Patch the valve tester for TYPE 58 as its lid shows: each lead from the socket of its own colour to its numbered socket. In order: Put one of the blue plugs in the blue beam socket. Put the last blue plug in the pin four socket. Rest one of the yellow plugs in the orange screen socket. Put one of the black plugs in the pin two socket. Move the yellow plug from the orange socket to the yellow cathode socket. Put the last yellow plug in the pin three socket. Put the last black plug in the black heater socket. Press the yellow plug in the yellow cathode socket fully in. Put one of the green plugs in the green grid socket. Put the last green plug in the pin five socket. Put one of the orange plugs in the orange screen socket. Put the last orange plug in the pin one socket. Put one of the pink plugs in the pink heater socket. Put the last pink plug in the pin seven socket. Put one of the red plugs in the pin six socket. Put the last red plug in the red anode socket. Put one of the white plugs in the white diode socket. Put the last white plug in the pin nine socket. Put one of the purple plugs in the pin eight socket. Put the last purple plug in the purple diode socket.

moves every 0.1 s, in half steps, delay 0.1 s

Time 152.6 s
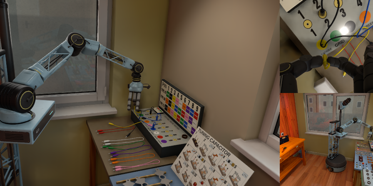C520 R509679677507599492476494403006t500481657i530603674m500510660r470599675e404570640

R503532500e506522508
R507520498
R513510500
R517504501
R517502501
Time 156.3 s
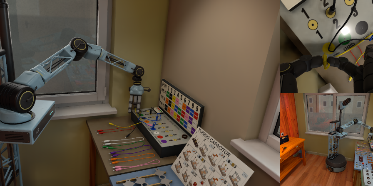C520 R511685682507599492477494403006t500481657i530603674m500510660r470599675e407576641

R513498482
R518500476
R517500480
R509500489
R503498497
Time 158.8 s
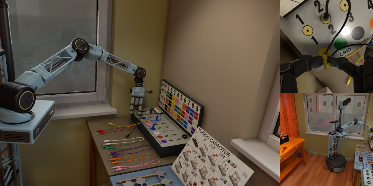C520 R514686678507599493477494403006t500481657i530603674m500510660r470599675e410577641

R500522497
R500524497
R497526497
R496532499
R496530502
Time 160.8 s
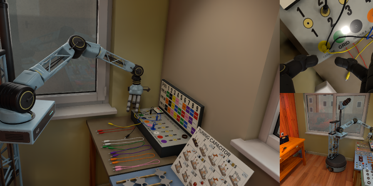C520 R507681679507599493477495403036t500469659i530616664m500529660r470624657e403571641

R454440511t500501499i500505496
R464446506i500505496
R475460505i500505495
R487480503i500504496
Ri500504496
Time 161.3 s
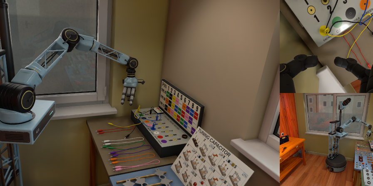C520 R498669681507599493477495403034t500470658i530620661m500528660r470624657e395562640

hold
hold
R492506494
R483514489t500502500i500504496m500498500
R466524482t500505500m500495500
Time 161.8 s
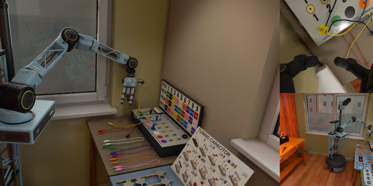C520 R497671680507599493477494403034t500470658i530621661m500527660r470624657e394562640

R452534473m500495500
R436548465t500504500m500495500e454486506
R425558459499500502500t500503500e448488506
R419566454t500503500m500498500e449488505
R417566452t500499499m500498499e453486503
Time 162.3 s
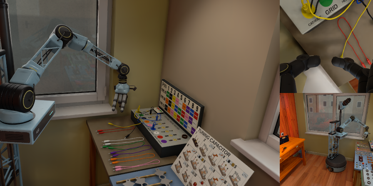C520 R482683672506600492477494403023t500475658i530620661m500522660r470624657e384558641

R416564454499502502500t500502498i500503498m500493497r500497503e456488503
R421560455t500501500i500505496m500499500r500501500e462492502
R431554461t500502499i500504497m500497499r500499501
R443544468t500501501i500503497m500503502r500501499
R461528478
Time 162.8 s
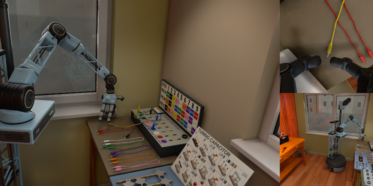C520 R461700660506600492476494403018t500477657i530623658m500518659r470622659e373555641

R476518485499500502500r500503497
R489508494
hold
hold
hold
R511504496500506503500
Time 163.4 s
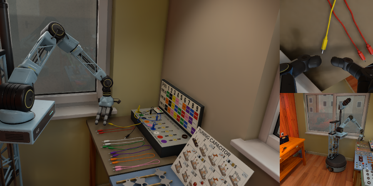C520 R458702659505600492476493403020t500477658i530625657m500520660r470622659e372555641

R521510494501514506500
R536520491498522509500
R542524490498526509500
R535528493499522507500
R524530494501514506500t500501500m500499500r500502498
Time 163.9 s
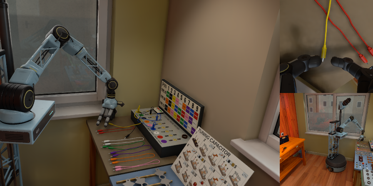C520 R464706657499600490463490408020t500477658i530625657m500520660r470622659e380561643

R511528496t500503499i500498502m500497498r500501499
R503524500t500502500i500500501m500499500r500503497
R498514499r500504496
R498508499
Rr500505496
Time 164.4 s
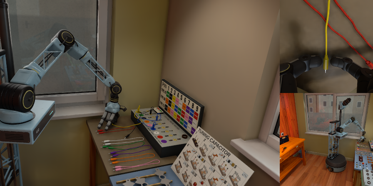C520 R467712657496599490458489410016t500479658i530625657m500519660r470621660e386566645

R500504500i500501499r500503497
Rt500500501m500498500
Rt500504501m500495500
R500502497
Rm500495500
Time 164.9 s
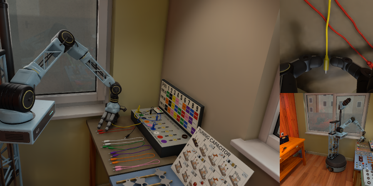C520 R467712657496599491458490410014t500480657i530623659m500517660r470624657e386566644

Rt500503501m500495500
Rt500498500m500499499
Rt500503498i500499500m500492495r500497503
Rt500507495i500496503m500485490r500493506
Rt500511494i500493506m500481488r500493506
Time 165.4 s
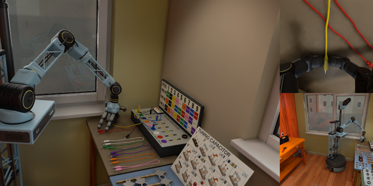C520 R467713656496599491458490410006t500483657i530621660m500513659r470623658e386566644

R498498499t500509495i500494505m500485491r500492506
R500492500t500508497i500496503m500488494r500492506
R500484500r500492506e492496501
R500474500t500508496r500492505
R498464499t500509496m500486493r500493505
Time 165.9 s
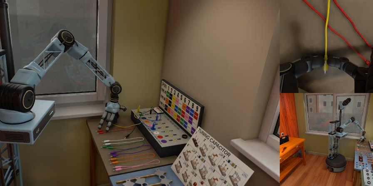C520 R467711656496599491458490410004t500484657i530612668m500512659r470611668e384565644

R500456500
R500462500i500499500r500495503
R500472500t500509495r500499500
R500486500i500498501
Ri500495503r500499500
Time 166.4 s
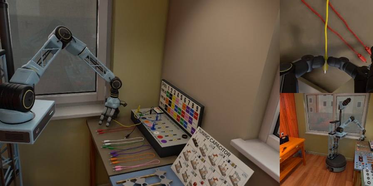C520 R467702656496599491458490410004t500484657i530610668m500512660r470604672e382560642

Ri500494504r500497501
hold
R501498498
R509494495503500500500
R520486491505498497500
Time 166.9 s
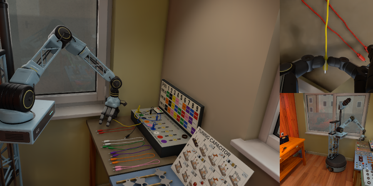C520 R467702656496599491458490410004t500484657i530605672m500512660r470602673e382560642

R538476482511496493500
R555464475518494491500
R575454466523492488500e549442447
R587446461527490483500e556434435
R590442460528490482500
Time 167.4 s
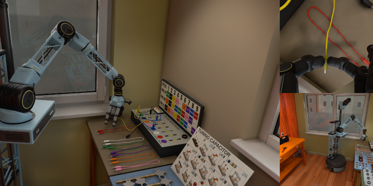C520 R481693651504600505462506408004t500484657i530604672m500512660r470602673e393547631

R594440459528490482500
R594442459527492480500
R590444460524494478500e558450418
R581448466516498474500e535460436
R570454469507500470500e517468452
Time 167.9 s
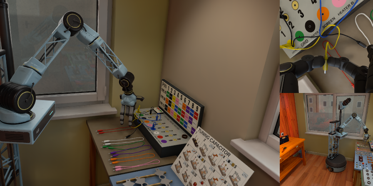C520 R506678641521594528473533410004t500485657i530604672m500512660r470602673e409533610

R556464476497504463500e492474475
R542472480486508460500
R523484491487508469500
R510494498489506478500
R508496496492506485500e483502512
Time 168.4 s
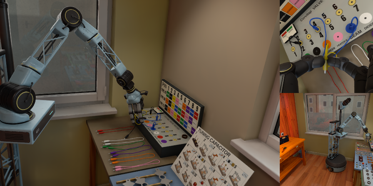C520 R518670636547585522479535409004t500484657i530604672m500512660r470602673e406528607

R504496501492504488500e480506517
R503496503492504488500
R505498494490504487500e507492488
R502502491491504490500e529482462
R506496492490504484500e536482454
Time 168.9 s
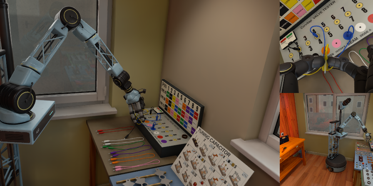C520 R520669635558581513480530407004t500484657i530604672m500512660r470602673e406527605

R517490496483508470500e513500490
R523482501476510454500e493522533
R524484499471512447500e479544566
R522488492470514449500e477562585
R522490489470514449500e477578593
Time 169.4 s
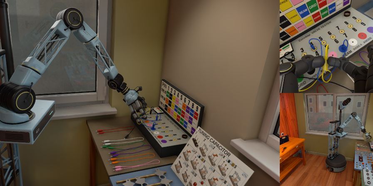C520 R525666632580559494480518404004t500484657i530604672m500512660r470602673e405534613

R523490491471514447500
R522496492471512447500
R522500492473512449500e514608574
R519508493476510454500e523608560
R517516488479510462500e519608555
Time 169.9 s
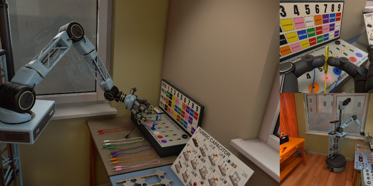C520 R531664630595520476475505403004t500484657i530604672m500512660r470602673e404553630

R511528493485506472500
R505536497490504481500
R504546495496502489500
R501548498
R500544500
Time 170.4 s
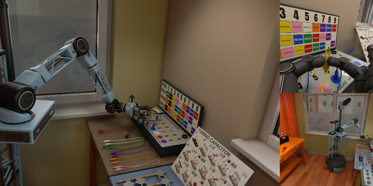C520 R533672628595496470470500405004t500484657i530604672m500512660r470602673e409577641

R500534500
R501524498t500508496i500500499
R500516497t500506497i500501499m500490495r500502499
Rt500503498i500503498m500494497r500505498
Rt500503499i500507496m500495498r500509495
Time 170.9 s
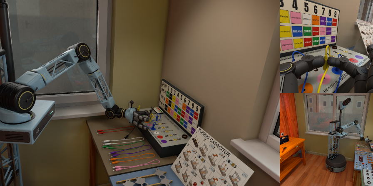C520 R533679628595495470470500405004t500484657i530604672m500512660r470602672e410582642

Ri500508495r500509495
R500500500i500507495r500507495
R500502500499500502500i500505496r500505496
R500508503i500504497
R502512504500500503500r500503498
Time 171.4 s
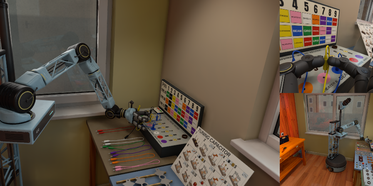C520 R533680628595496470470500405005t500484658i530613666m500512661r470613666e411583642

R500514503
R500512500
R501512498
R504510498
R503508497
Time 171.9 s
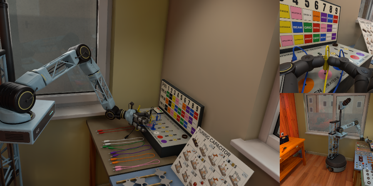C520 R534683629595497470470500405005t500484658i530615664m500512661r470616664e412585643

R500506500
hold
hold
R498500499
Re495502503
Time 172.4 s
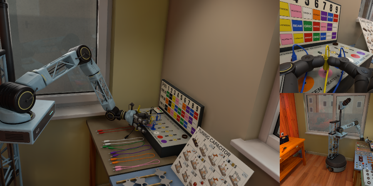C520 R534684629595497470470500405005t500484658i530615664m500512661r470616664e412585643

R497502500
R497504500
R498506499
R500508500
R500508500
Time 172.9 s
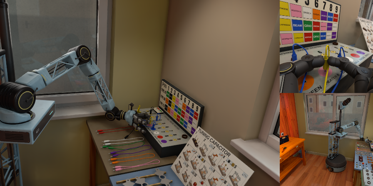C520 R533685629595497470470500405005t500484658i530615664m500512661r470616664e411586643

hold
hold
hold
Rt500502499m500497498
Rt500499500m500499500
Rm500501500
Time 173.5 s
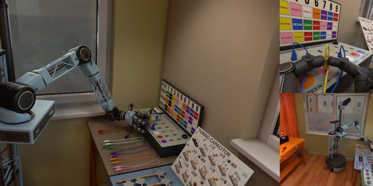C520 R533685629595497470470500405004t500484658i530615664m500512661r470616664e411587643

Rt500499500
Rt500499500m500502500
Rt500498500m500502500
Rt500495500i500501499m500506500r500501499
Rt500492500i500505496m500508500r500505496
Rt500495500i500507495r500507495
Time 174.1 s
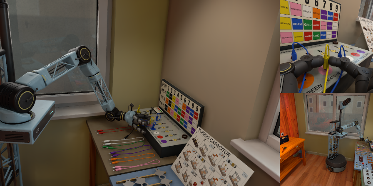C520 R533686629595497470470500405010t500482658i530615664m500515661r470616664e411587643

Rt500497500i500507495r500507495
Ri500504496
Ri500502498r500502498
Rm500500499
Ri500505496
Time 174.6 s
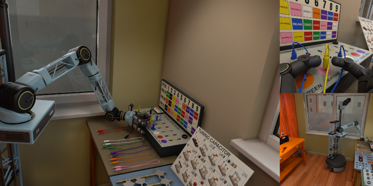C520 R533686629595497470470500405022t500476658i530621660m500522661r470623659e411587643

R501498498500498503500r500503497
R501498498501494506500i500503497
R501496498501488508500
R500496500501482511500
R501494498501474514500
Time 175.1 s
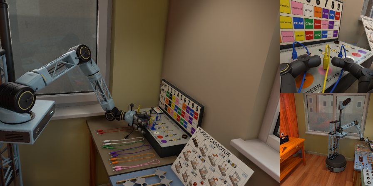C520 R534685629597501476476499403022t500476658i530625657m500521660r470622659e411582642

R500496497503470515500
R501496496502468517500e504456480
R500496497499466517500
R500494497497466519500
R503494497498466522500
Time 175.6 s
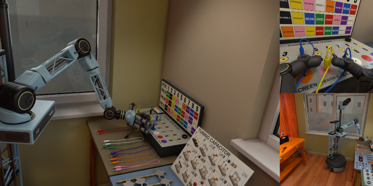C520 R534685630599515504504497400022t500476658i530625657m500521660r470622659e413570636

R503496497496464523500
R501496498495464525500
R501496498491464526500e539436434
R503494500489464529500
R504496498484466531500
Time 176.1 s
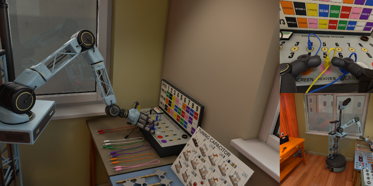C520 R534684630590534529532497405022t500476658i530625657m500521660r470622659e421558624

R505496497478470533500
R504496498469476534500e511436434
R504496501460486532500
R506496499456496528500m500501501e476464485
R506494499454508524500
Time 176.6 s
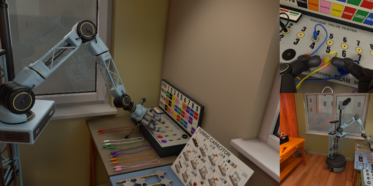C520 R534685630568564535554489416021t500476658i530625657m500521659r470622659e426542608

R504496501455518520500
R504496501456526518500
R503496503462534518500
R502496504471540520500
R502498504476544522500
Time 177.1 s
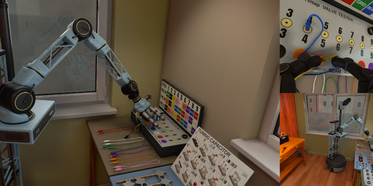C520 R535685628557582497544467416022t500476658i530625657m500522660r470622659e418543615

R503500503485548524500
R501502506491550526500
R499500504495552527500
R500502503500554526500
R502504504502556525500
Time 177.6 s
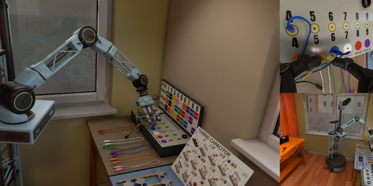C520 R534684628526590466510462408022t500476658i530625657m500522660r470622659e430557617

R503506503508552522500
R502506501516542518500
R499508502525530510500
R500508503534518503500
R500508503535510498500
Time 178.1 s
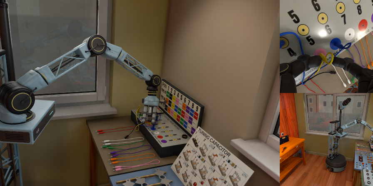C520 R534686628500596473479473406022t500476658i530625657m500522660r470622659e441561609

R500506500529504496500
R500504500518500497500t500503500m500496500r500503497
Rt500505500m500495500
R500500500503500500500m500495500
R500500500t500504500m500495500r500503497
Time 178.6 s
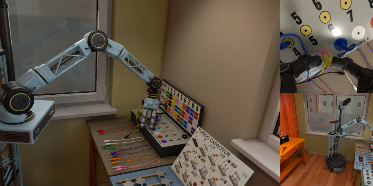C520 R534687628501599490477490403017t500478658i530625657m500519660r470622660e443555602

Rt500503500m500495500
Rt500498500m500495500
Rm500498500
Rt500504497i500498502m500493496r500502498
Rt500510495i500493506m500487492r500499501
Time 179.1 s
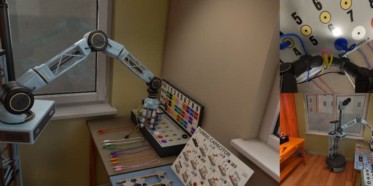C520 R534687628501600490477491403010t500480658i530625657m500513661r470621660e443555602

Rt500515492m500480487r500495504
Ri500492506r500493506
Rt500513493i500492506r500492506
Rt500513493i500492506r500493505
Ri500492505m500480488r500495503
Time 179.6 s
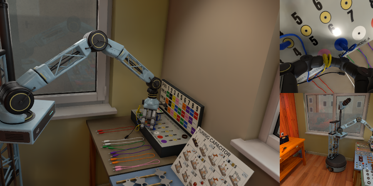C520 R534687629501600491477491403007t500482658i530614665m500512660r470612668e443555602

Ri500492505
Ri500492505r500501499
R500496500498500499500t500514492i500492505m500479487
R500490500498500496500i500492505
R497480500498500496500i500494503
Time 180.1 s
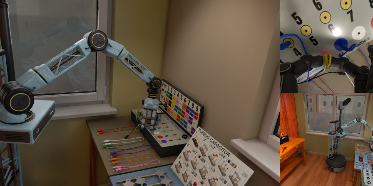C520 R534687629502600490477491403007t500482658i530604672m500512660r470603673e443555602

R497466500498500496500t500514492e486480498
R499454502495500496500e483476496
R499450502i500497501e481476497
R500444503498498499500e481474495
R501444506500494500500e486476491
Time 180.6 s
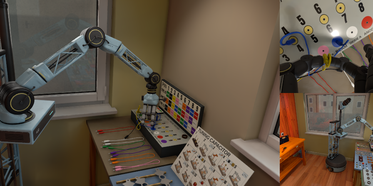C520 R534679629505599488476489403006t500483658i530597675m500512660r470603673e438549602

R503452513500486500500
R506464521500478500500
R509478530500468503500
R511490537500458503500
R513498544502450501500
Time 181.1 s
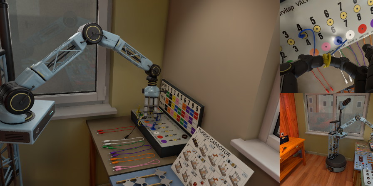C520 R535667633507599489492489401006t500483658i530595676m500512660r470603673e436545600

R512498549502448501500
R514494548502448501500
R514494548503448500500
R513496547501448498500
R512498549501448498500
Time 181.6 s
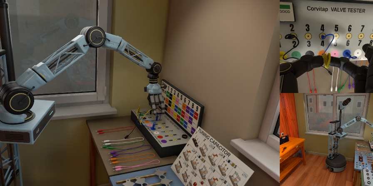C520 R539666647511599494542490410006t500483658i530595676m500512660r470603673e441550599

R514500548501450498500
R514504543501454498500
R509512536500460497500
R505524528498470499500
R503534518500480500500
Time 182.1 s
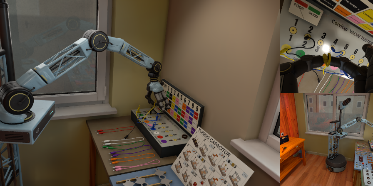C520 R542668658514599498575488435006t500483658i530595676m500512660r470603673e445555600

R504540508501490498500
R500546503501496498500
R499546502
R500540500
R501530498
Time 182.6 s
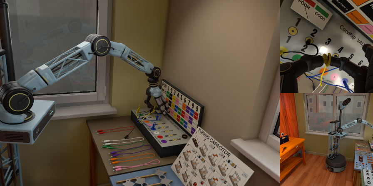C520 R542679660514599499580488441006t500483658i530595676m500512660r470603673e447561602

R500518500r500505497
R498512499
hold
hold
R500498500
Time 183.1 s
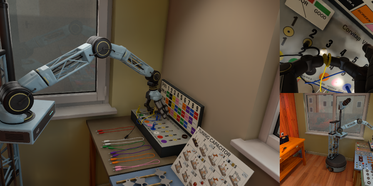C520 R542683660514599499579488441006t500483658i530595676m500512660r470608671e448562602

hold
R500500500
R499504502503500497500
R499508502
R499508502
R500508500
